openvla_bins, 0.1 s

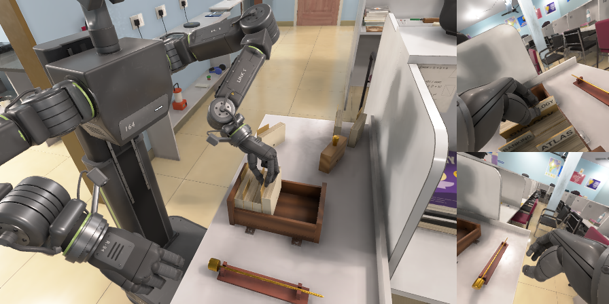R -93 174 431, 37 53 76, 83 17 -52, 16, tips 13 25 104, 20 54 105, 5 54 105, -8 34 56, -18 33 50. L 91 74 683, 16 96 25, -90 3 43, 0, tips 13 -35 103, 20 -43 104, 5 -43 104, -8 -36 47, -18 -35 43. Base. Camera 598, -8 -80 -59

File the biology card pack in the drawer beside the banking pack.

128 128 128 128 128 128 51 128 128 128 128 128 128 128 128 128 128 128 128 128 128 128 128 131 130 129 126 131 0 128 128 128 128 128 128 128 128 128 128 128 128 128 128 128 128 128 128
